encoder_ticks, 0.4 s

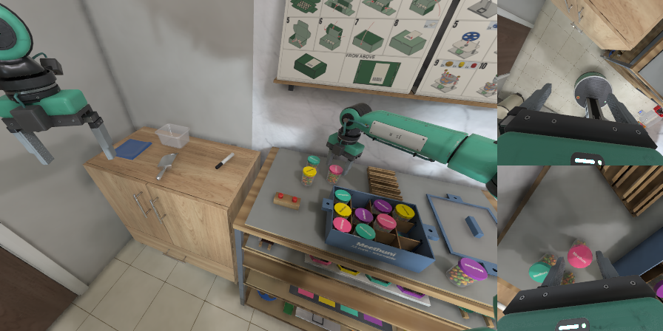R joints 89 55 -93 81 -91 86 -91, 663 -423 86, 1 -1 -100, -89 -45 0, 62. L joints 130 55 -106 109 117 -98 53, 501 284 333, 0 0 -100, 0 -100 0, 110. Torso joints 616. Base. Camera 140 -12 568, 76 -10 -64, -14 -99 0
3061,2671,990,2965,1018,3025,1016,62,3524,2671,838,3290,3374,928,2652,110,616,0,0,2048

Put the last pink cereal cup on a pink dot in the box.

3052,2671,989,2965,1014,3015,1016,62,3525,2671,838,3291,3374,928,2652,110,617,0,0,2048
